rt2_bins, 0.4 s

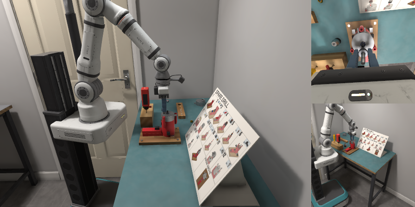R 448 36 170, 1 0 -100, 25 -97 1, 24. Camera 667 -790 564, -28 88 -39, 96 28 -5

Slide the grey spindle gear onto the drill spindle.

0 128 128 120 128 128 128 218
